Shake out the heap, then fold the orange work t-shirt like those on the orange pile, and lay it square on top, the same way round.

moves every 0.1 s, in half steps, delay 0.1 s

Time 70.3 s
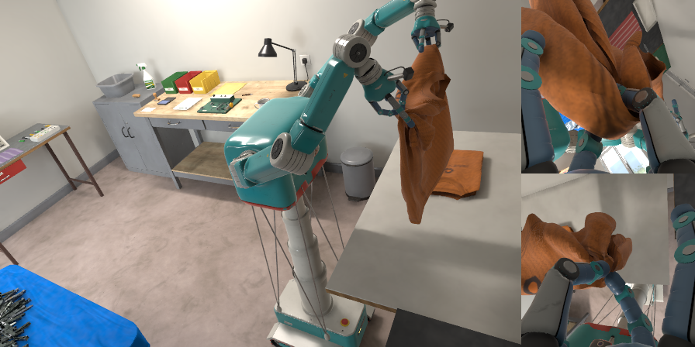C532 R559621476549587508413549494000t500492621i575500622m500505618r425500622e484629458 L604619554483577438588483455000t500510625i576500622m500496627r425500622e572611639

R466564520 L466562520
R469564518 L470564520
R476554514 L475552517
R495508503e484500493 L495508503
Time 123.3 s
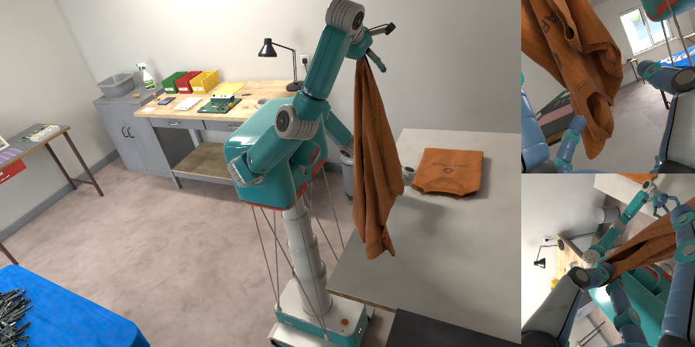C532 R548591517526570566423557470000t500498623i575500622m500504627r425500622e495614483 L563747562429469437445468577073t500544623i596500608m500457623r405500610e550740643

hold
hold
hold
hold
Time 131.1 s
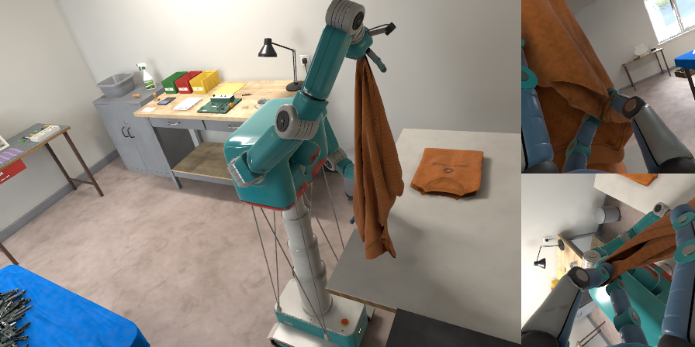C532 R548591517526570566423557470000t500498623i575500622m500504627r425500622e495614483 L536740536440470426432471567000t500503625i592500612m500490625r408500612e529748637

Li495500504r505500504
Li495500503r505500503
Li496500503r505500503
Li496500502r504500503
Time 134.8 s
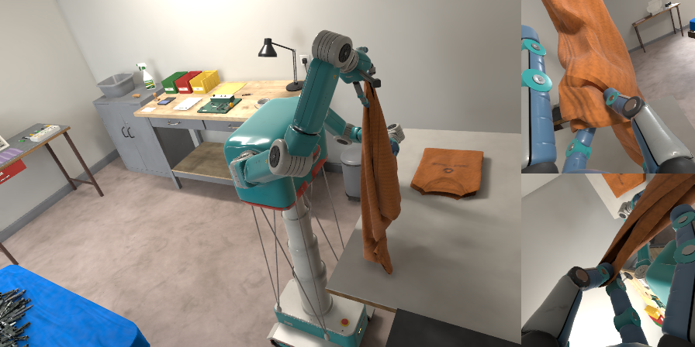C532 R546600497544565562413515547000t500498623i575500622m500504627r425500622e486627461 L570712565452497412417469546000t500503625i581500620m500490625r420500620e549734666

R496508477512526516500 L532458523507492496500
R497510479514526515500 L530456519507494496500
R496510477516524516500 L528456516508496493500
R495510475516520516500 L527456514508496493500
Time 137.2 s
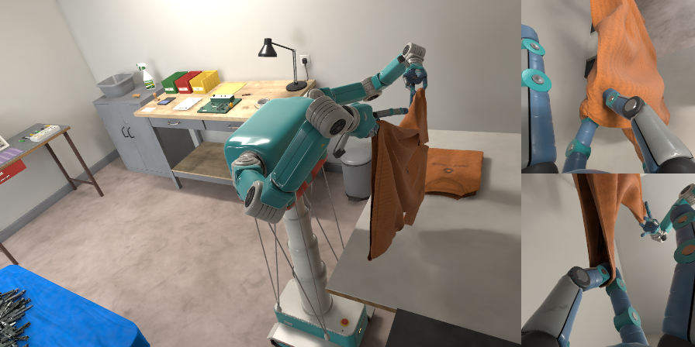C532 R544619466560551562500423563000t500498623i575500622m500504627r425500622e464646442 L607656581474539412404484521000t500502625i581500620m500489626r419500620e584683670

R495512480517520513500 L519452501508496493500
R497514479517520513500e474506492 L517450502508496493500
R496514477518518515500 L516450500508498493500
R497514479520518514500 L517450497508498493500
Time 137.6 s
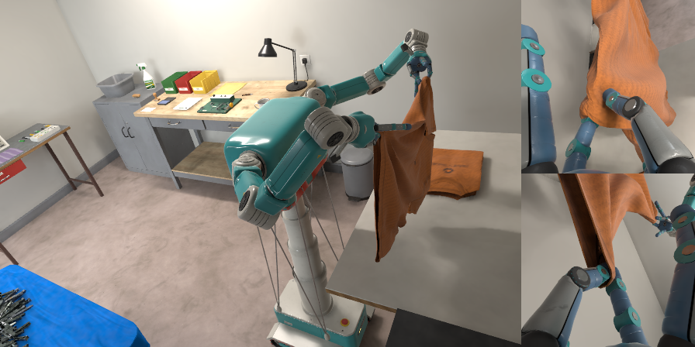C532 R544622461564549560517416551000t500498623i575500622m500504627r425500622e460647441 L612646581479546414402487517000t500502625i581500620m500489626r419500620e587673665

R497514479518518515500 L519450496508496493500
R497514479518518515500 L516448495508496493500
R497514479518520515500 L513448495508496493500
R496514481517518513500 L512452493506496494500
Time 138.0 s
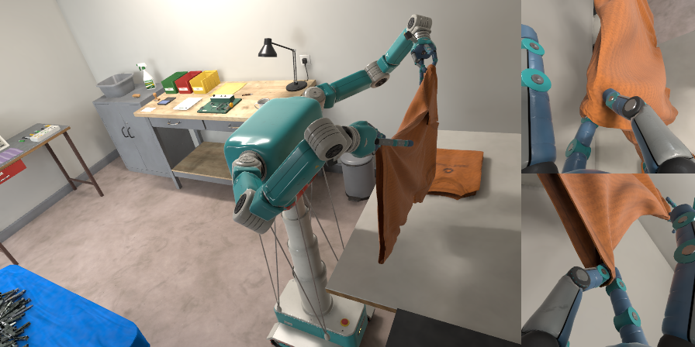C532 R544626456566548557533413535000t500498623i575500622m500504627r425500622e456649440 L616636580483552416401491514000t500502624i582500620m500489626r419500620e590662659

R497508488511510507500 L507468496
R498500497504504502500 L502486499501500497500
L499496503
L498496504500500500500
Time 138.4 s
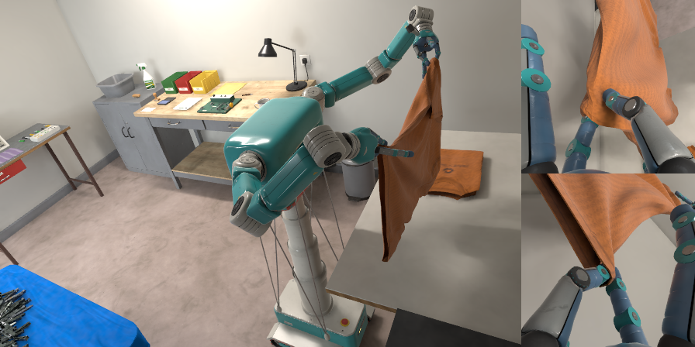C532 R544627454568548556538412529000t500498623i575500622m500504627r425500622e455650439 L617632579485553417401493513000t500502624i582500620m500489626r419500620e590659656

hold
hold
L498498501 E500498
E500483
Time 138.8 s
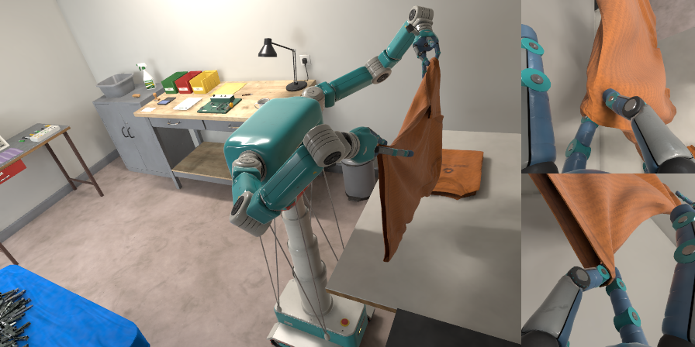C532 R544627454568548556538412529000t500498623i575500622m500504627r425500622e455650439 L617632579485553417401492513000t500502624i582500619m500489626r419500620e590659656

E500459
E500440
E500440
E500459
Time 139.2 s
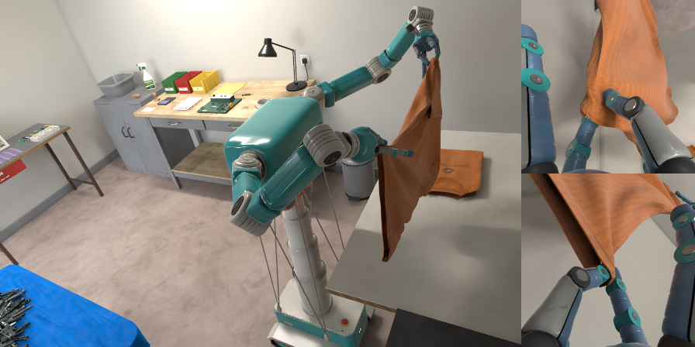C532 R544627454568548556538412529000t500498623i575500622m500504627r425500622e455650439 L617632579485553417401492513000t500502624i582500619m500489626r419500620e590659656

hold
hold
hold
hold
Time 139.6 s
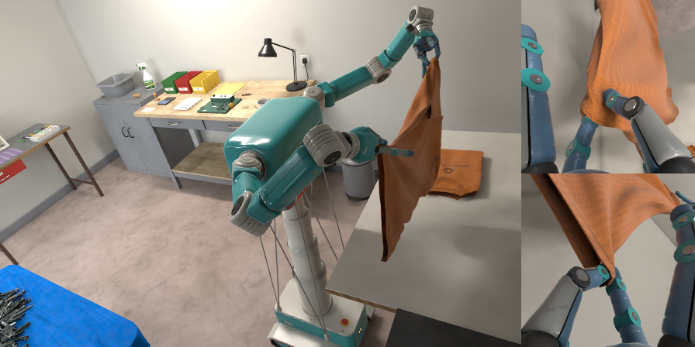C532 R544627454568548556538412529000t500498623i575500622m500504627r425500622e455650439 L617632579485553417401492513000t500502624i582500619m500489626r419500620e590659656

hold
hold
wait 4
R485484518 L488500523
R473472537 L477502544
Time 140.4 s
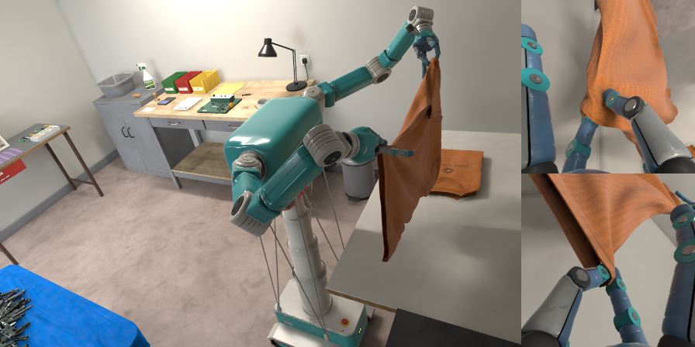C532 R544627455568548556538412529000t500498623i575500622m500504627r425500622e454649439 L617632580485553417401492513000t500502624i582500619m500489626r419500620e590659658

R466464548 L471502554
R467464550 L470502555
R470466543 L473504553
R476464537e489478504 L480498544
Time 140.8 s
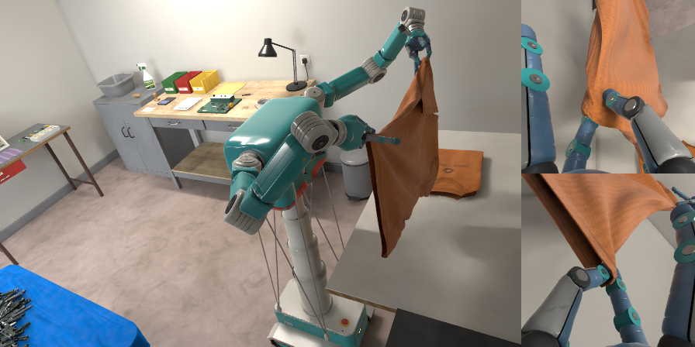C532 R538621463568548556538412529000t500498623i575500622m500504627r425500622e451647440 L612633589485553417401493513000t500502624i582500619m500489626r419500620e587661666

R498440517e524464514 L502464520
R518430494e549458520 L519440496e512452465
R499496498e500498500 L498494501e484476524
R464574519e425546479 L464570521501500497500e437504606
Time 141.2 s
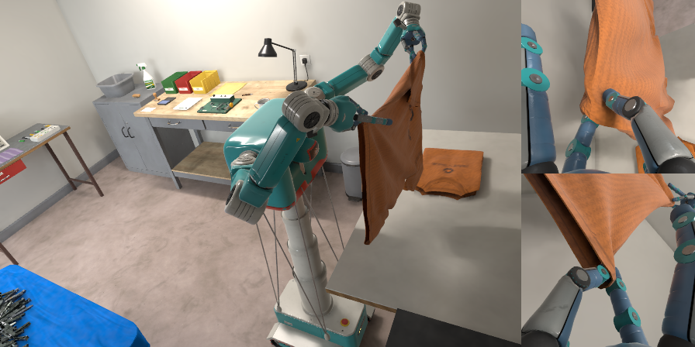C532 R538610467568548556538412530000t500498623i575500622m500504627r425500622e454641442 L612627594485553417401492514000t500502624i583500619m500489626r419500620e585657670

R438610536e388560480 L438608536e399494640
R456560528e443540490 L456560524
R508470493e552508497 L510472494e526506469
R558410464e615470511 L560412467499500503500e580502395
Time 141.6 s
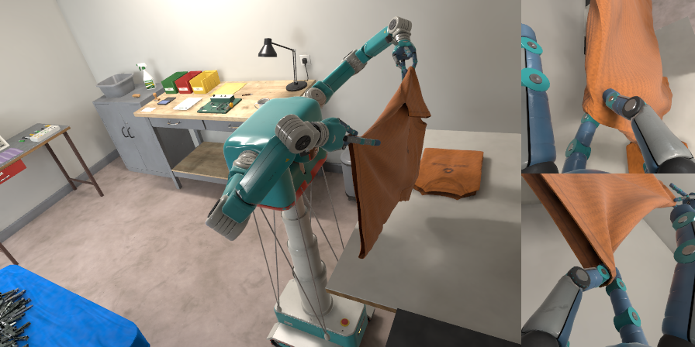C532 R528625472568548556537412530000t500498623i575500622m500504627r425500622e446650439 L603642599486553417401494513000t500502624i583500619m500489626r418500620e576657683

R577392457e619434532 L574396456
R537428480 L535430477e531456431
R471512514 L471508514e473484541
R434584534 L435580536e421498623
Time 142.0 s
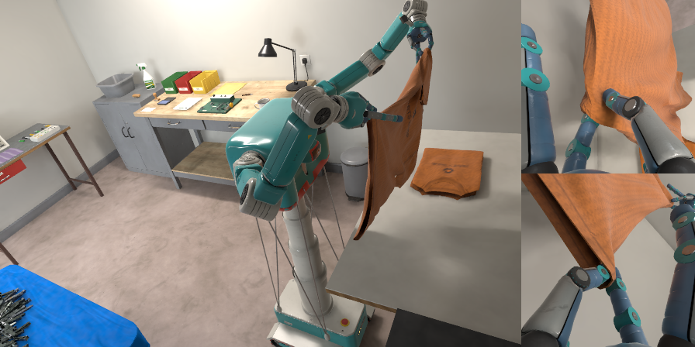C532 R540609465567548557538412529000t500498623i575500622m500504627r425500622e458643442 L615626592484553417401492514000t500502624i583500619m500489626r418500620e582651672

R433610539 L432608538501500497500e397484628
R465570523 L463572520e430484574
R512480493e538506501 L512484493e511496487
R550408471e619468516 L551412472498500501500e569496420
